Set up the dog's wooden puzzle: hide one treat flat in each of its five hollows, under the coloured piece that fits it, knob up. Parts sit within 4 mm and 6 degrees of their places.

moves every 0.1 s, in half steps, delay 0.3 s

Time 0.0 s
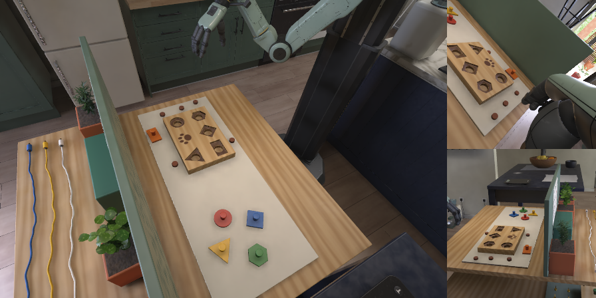C551 R493629491500600500430500428115t519487648i527625649m505626650r484626645e571630501

hold
B504500505
B514500517
B525501532
R495504489 B533501542
B535501544
B531501540
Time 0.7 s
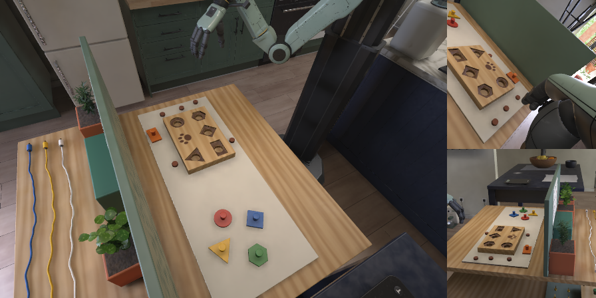C551 R491628484500600499433499426115t519487648i527625649m505626650r484626645e569630498

B522501530
B510500513
R503496508
hold
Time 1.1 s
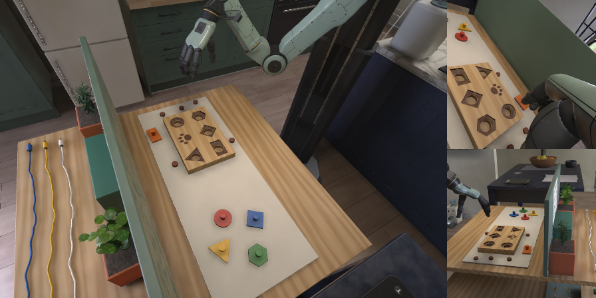C551 R484629451500600500443501418115t519487648i527625649m505626650r484626645e561630477

hold
hold
hold
hold
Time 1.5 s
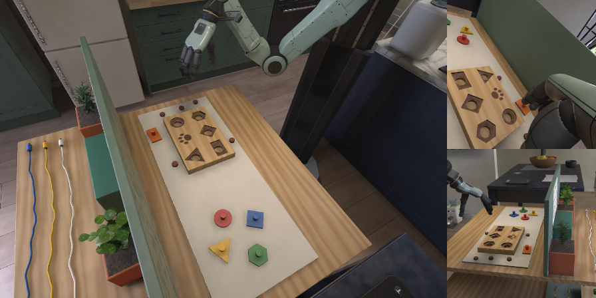C551 R485628451500600500444500417115t519487648i527625649m505626650r484626645e560630474

hold
hold
R500500500
hold
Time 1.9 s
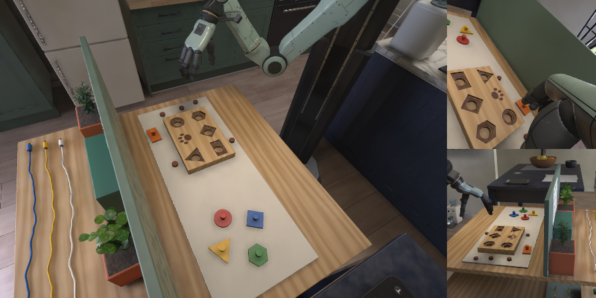C551 R485629450500600500444500417115t519487648i527625649m505626650r484626645e560630474

Ri499500500m500494500r500499500
Ri496500500m500466495r500479501
Ri494500500m501437471r500444487
Ri494500499m502440450r502427452
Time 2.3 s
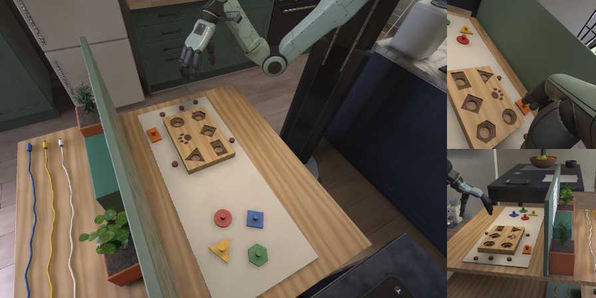C551 R484629450500600500444500417115t519487648i527625649m505626650r484626645e560630474

R500500498m503465449r503450440
Rm502489469r502480455
Rr501497482
Rm500499496r501499492
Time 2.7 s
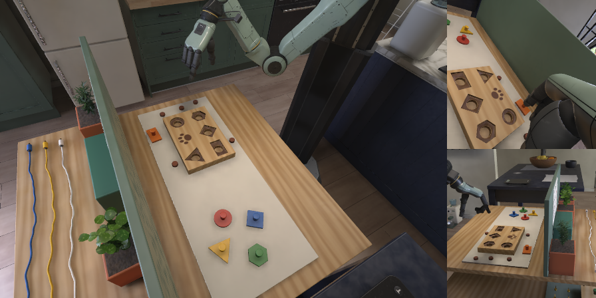C551 R485629450500600500444500417084t519487647i521622649m507558610r485555615e560630474

R498500500t500501500i499500500r500501495
R490508503498500498500t500504501i499497500
R477518503497498496500t500508501i500494500
R459536507493494491500t500510501i500491500
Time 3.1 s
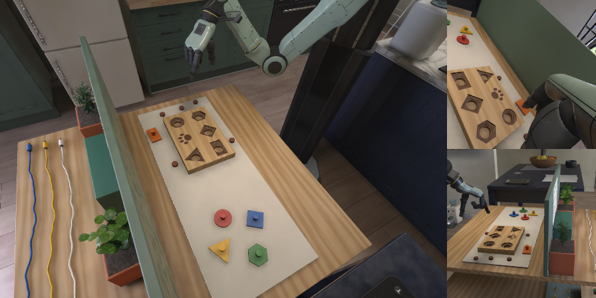C551 R485629450500600500444500417080t520487648i520620650m508552590r487548582e560630474

R444552509492492487500t500511500i500490499
R442558508492492487500t500510500i500490500
R447558507494494487500t500510500i500490496
R451556506493494489500t500509499i500490490
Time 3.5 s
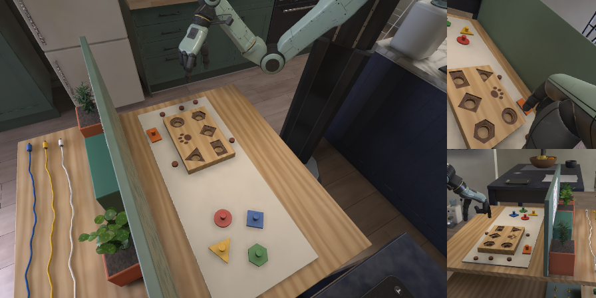C551 R478635451506600496447500415066t520497649i520611650m508552589r486549580e557628475

R455552506493494491500t500510493i501490485
R459548507495496493500t501511486i502491485
R463544505495496495500t501510484i502491491
R471538504497496496500t502509487i501496496
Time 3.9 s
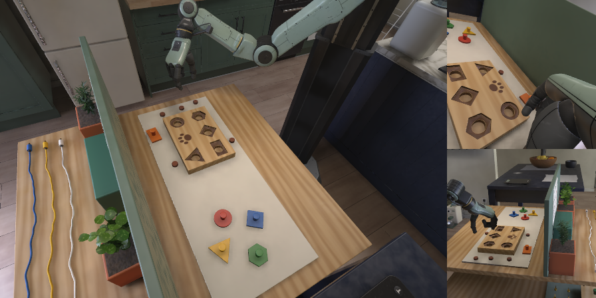C551 R467648452517598492452501412046t520510648i520596643m508552589r486549580e549621477

R479528503498498498500t501505493i501497499
R492514501t500504497
Rt500502499
hold
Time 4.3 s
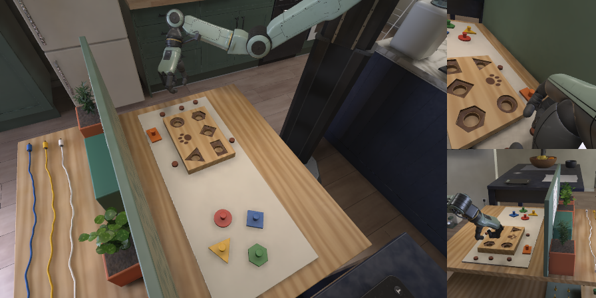C551 R459657453524597489455501411027t522523631i522587631m508552589r486549580e541613479

R500500500t501502500
hold
R500502500t500501500
R500512500e500512500
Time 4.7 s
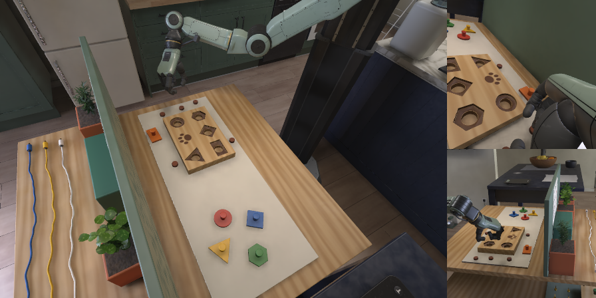C551 R459658453523597489455500411024t522526629i523586631m508552589r486549580e540612479

R500530500e500530500
R500544500e500540500
R500550500e500542500
R500546500e500540500
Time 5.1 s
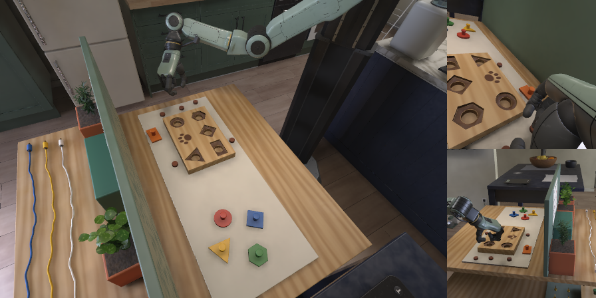C551 R459660453523597489455500411023t522527629i523586631m508552589r486549580e540613479

R500538500e500540500
R500536500e500540500
R500534498e500540500
R500524498e500536500
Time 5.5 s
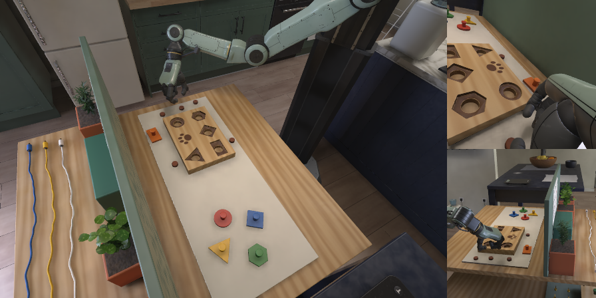C551 R459671453523597489455500411023t522527629i523586631m508552589r486549580e540622479

R500510500e500520500
hold
hold
hold
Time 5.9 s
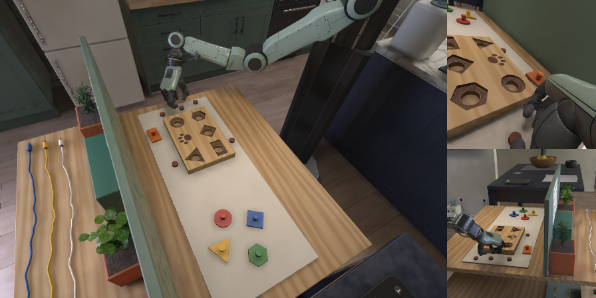C551 R459677453523597489454500411023t522527629i523586631m508552589r486549580e540631479

hold
R502518500t500502500i500497500
R502532500498500498500t500505500i500495500
R502532500i500495500
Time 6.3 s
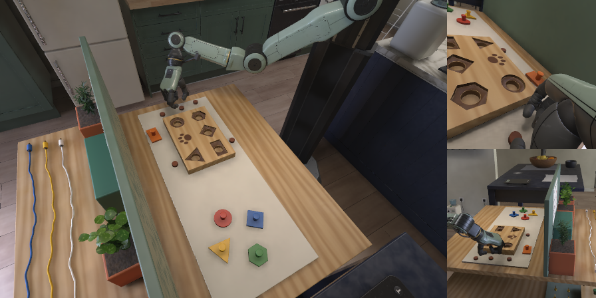C551 R459677453523597489455500411023t522527629i523586631m508552589r486549580e540631479

R500524500i501495500
R500516500t500502500i501495500
R500508500i501495500
Rt500502500i500495500
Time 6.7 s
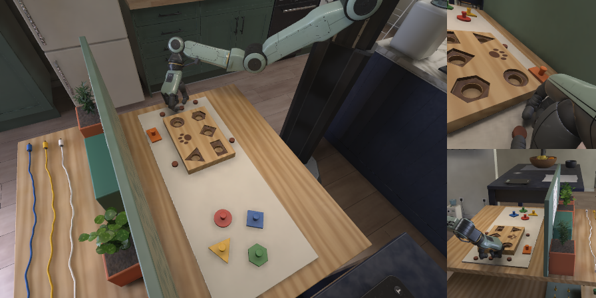C551 R459683453524596488455500411016t522531629i523581631m508552589r486549580e540631479

Rt500503500i500495500
Rt500504500i500495500
R500498500t500504500i501495500
R500488500t500500499i500499499
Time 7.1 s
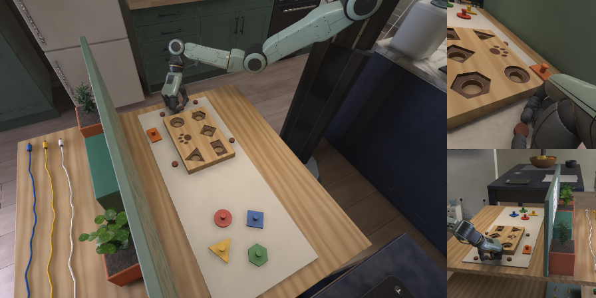C551 R459685453524596488455500411011t522534629i524575631m508552589r486549580e540631479

R500476500t500501498i500498498m500500497r500500497
R500462500t500503498i500496498m500500496r500500496
R502454498500502500500
R514462488500508500500m500500497r500500497
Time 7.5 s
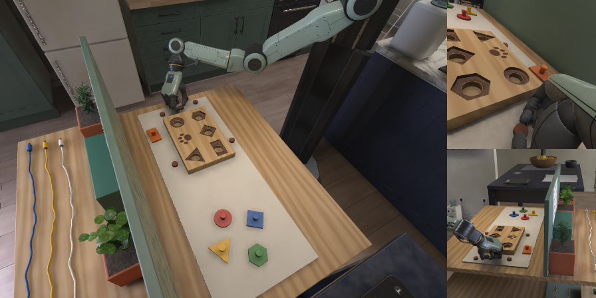C551 R459683453524596488455500411008t522535629i524572631m508552589r486549580e540631479

R529478478500514500500m500500497r500501497
R540488469500522500500i501496498
R545492464500526498500
R550494460500526498500
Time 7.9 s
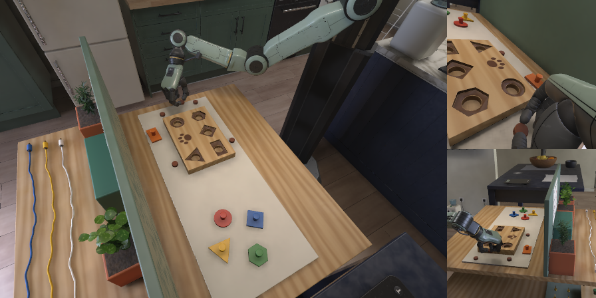C551 R461674452522597487451500413008t522536629i524573631m508552584r486549575e542633478

R554498455500530500500
R559502453498532500500
R549504462498526498500
R532508474500518498500
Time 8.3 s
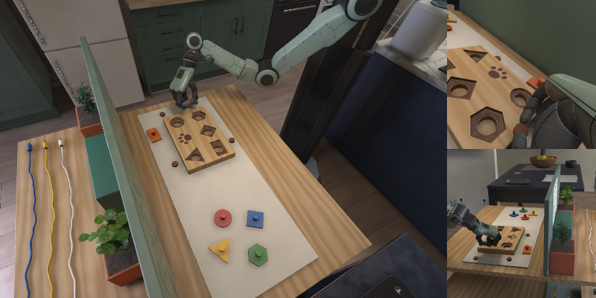C551 R471672443519597483434500425008t522536629i524573631m508552583r486550574e555646474

R514520486
R504530497
R500526500
R500518500498500500500
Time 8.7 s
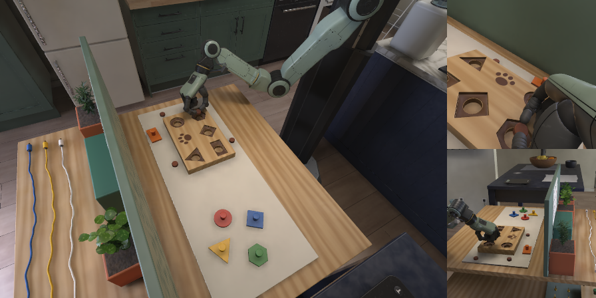C551 R480674436516597480422500438008t522536629i524573631m508552583r486550574e569656470

hold
Rt500501500i500499500
Rt500500501i500500501m500500507r500499506
R500502500t500503501i500497501
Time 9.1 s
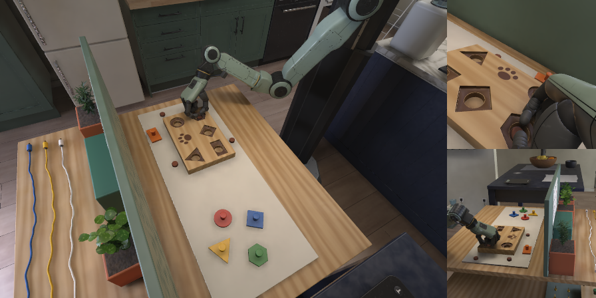C551 R480679436517596479422500438004t522538628i525569630m508552583r486550574e571657470

Rt500505501i500496501
Rt500506500i500495500
Rt500505500i501496500
Rt500498500i499507500
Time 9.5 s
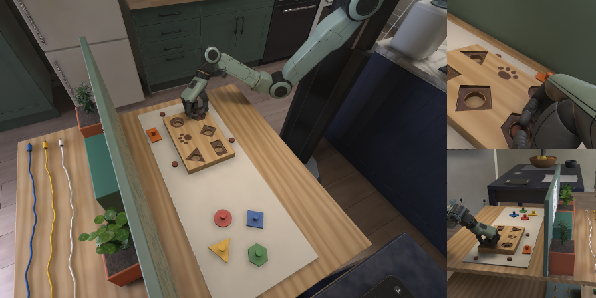C551 R480679436517596479422500438001t522540629i525567631m508552589r486549579e571657470

R498502500t500493500i499512500
Rt500489501i498514499
Rt500488502i498512500
R500490500t500489501i499511500
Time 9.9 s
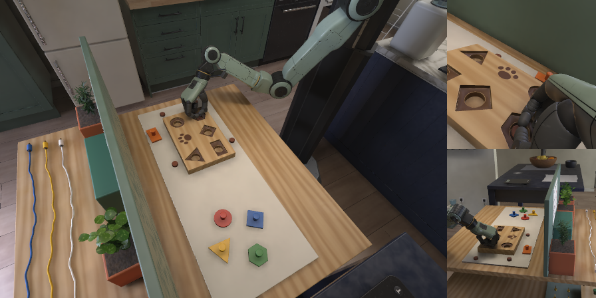C551 R480679436517596479422500438000t522543629i525568631m508552590r486549579e572657470

R500474500t500492500i499508500
R490470501502502500500t500496499
R471476502t500499499i500501500
R445486507500504500500
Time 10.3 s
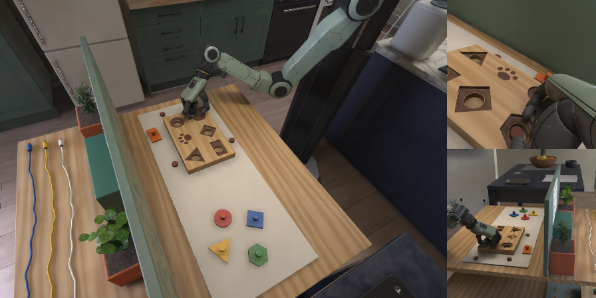C551 R480678435517596479422500438020t522529630i523584631m508552590r486549579e571657470

R418494513500508500500
R401498515500510500500
R395502514500510502500
R401506515501510504500
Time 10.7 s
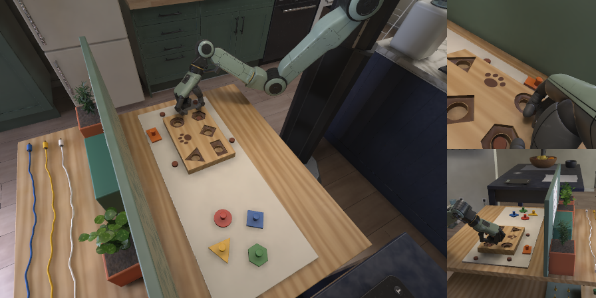C551 R471673437516597479420501440023t522527629i523586630m508552590r486549579e564653470

R407510516501510504500
R424514512502510502500
R448516509
R471512504499504504500
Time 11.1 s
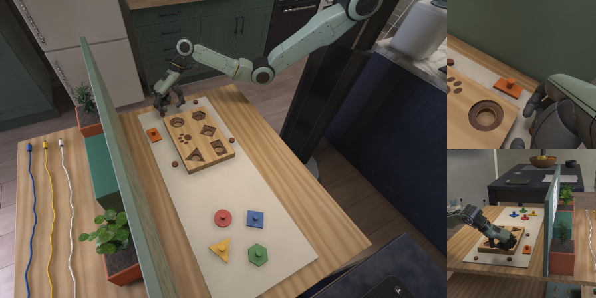C551 R449674440515596478416501446023t522527629i523586630m508552590r486549579e548641471

R488504502
hold
hold
R502502500
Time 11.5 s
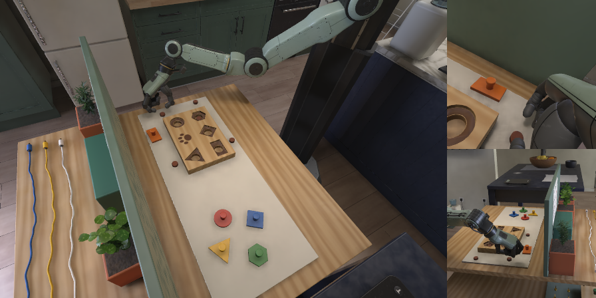C551 R438677441514596478414501449023t522527629i523586630m508552590r486549579e540632471

R500510500t500504500i500496500
R500526500t500505500i500495500
R502534500i500495500
R502530500i501495500
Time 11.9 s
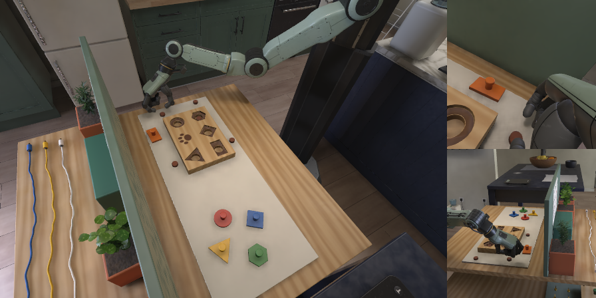C551 R438677441513597478414500449023t522527629i523586630m508552590r486549579e540632471

R500518500t500501500i501495500
R500510500t500502500i501495500
R500504500t500503499i500495500
Rt500504499i500495500
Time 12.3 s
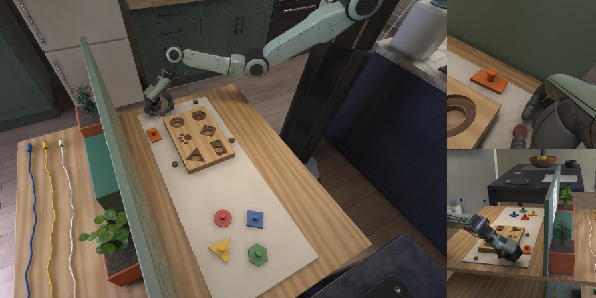C551 R438684441513597478414500449015t522532629i523579631m508552590r486549579e540633471

Ri501495500
Rt500501500i501495500
R502494500i500499499m500500499
R502484500t500501499i500499498m500500497r500500497
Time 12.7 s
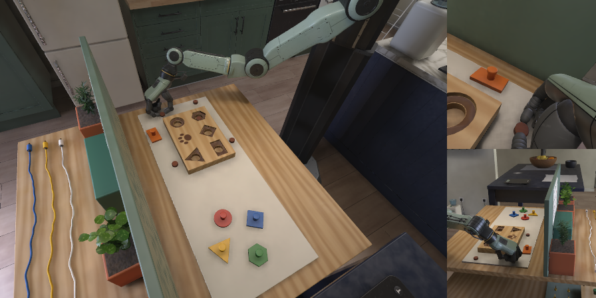C551 R438685441513597478414500449009t523535628i524574631m508552590r486549579e540633471

R500468500t500503499i500497499m500500496
R500454500m500500496r500500496
R505456495500494500500m500500497r500500497
R512472487500486500500
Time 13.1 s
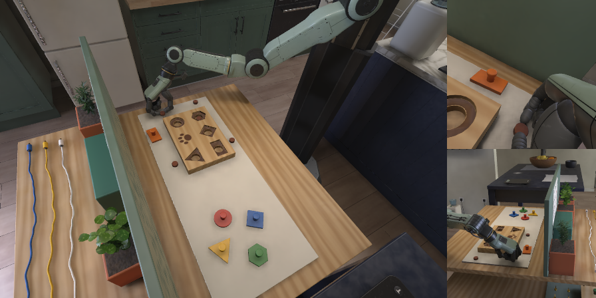C551 R439682441513597478414500449008t523535629i524573630m508552588r486549578e541633471

R524486475500476500500i501497498m500500498r500501498
R537490465500464500500
R546490458500456498500
R549492454500452498500
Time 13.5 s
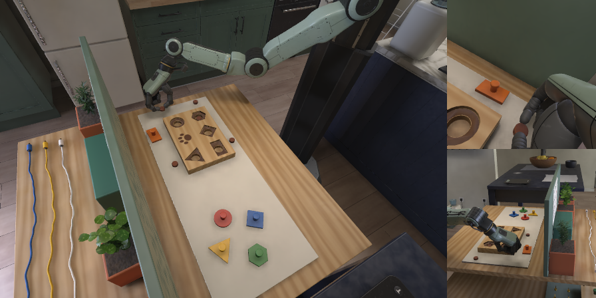C551 R441674439514597479418500443008t523536629i524572632m508552584r486549574e540632471

R549496454500452498500
R544500459500456498500
R535502466498466498500
R526506475498476498500
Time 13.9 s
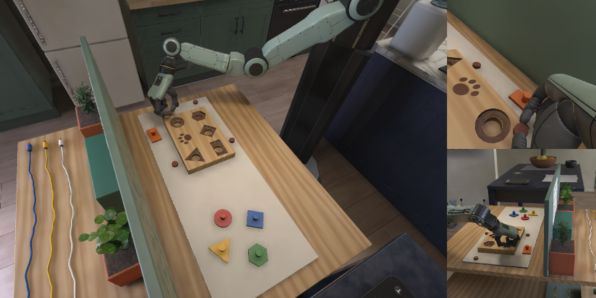C551 R451673430520597485442500419008t523536629i524573631m508552583r486550573e539630468

R516514488500486500500
R507524495
R502528498
R500522500
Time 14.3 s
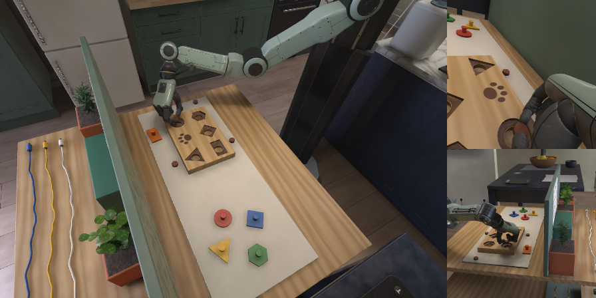C551 R458674424523597491462500407008t523536629i524573631m508552583r486550573e537628465

R500514500
hold
hold
hold
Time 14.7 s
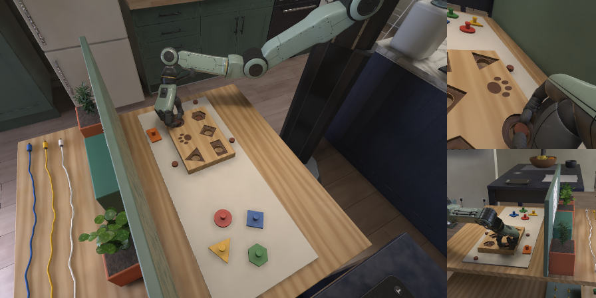C551 R458679424524597491463500407008t523536629i524573631m508552583r486550573e537628464

R500500500t500501499i500498499
R498502502t499500500i500499500
Rt500499500i500501500
R500496500
R502484498t500498500i500502500
R501470496500498500500t500496500i499506500m500500503r500499502
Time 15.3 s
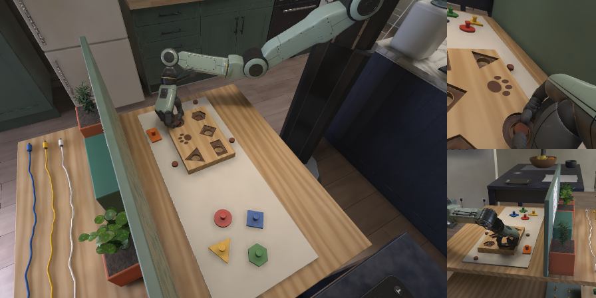C551 R458679424523597491463500407008t522536629i524573631m508552583r486550573e537628464

R502470482499490504500t500494500i499509499m500500505r500499504
R505478460499482510500t500492500i499511499m500500505r500499505
R509486433500470518500i499507500m500500503
R510490411499460524500t500498499i499504500m500500502r500500502
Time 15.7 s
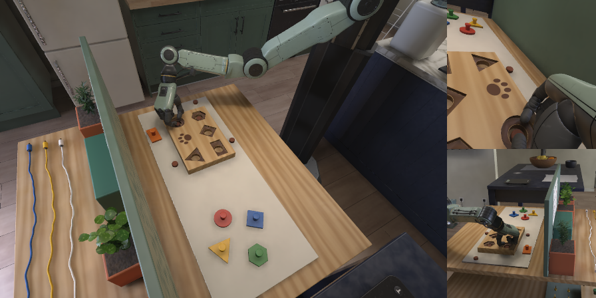C551 R458676423523597491463500407012t522533629i524575631m508552583r486549574e537628464

R511494401498454528500r500500501
R513498401498454528500t500501500r500500501
R513504403498454528500
R511506405498454528500
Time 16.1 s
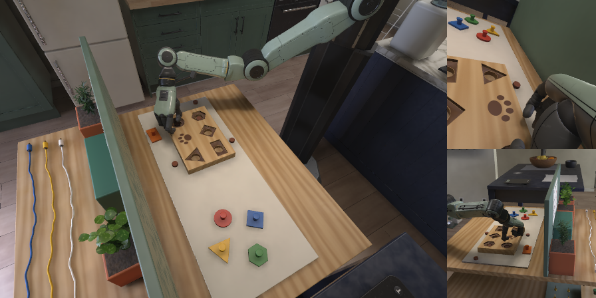C551 R459673410512599494485496401024t522526629i523585631m508552589r486549579e536626457

R512510411499458526500
R511512419499462522500
R508516441498472516500
R505514462498482512500
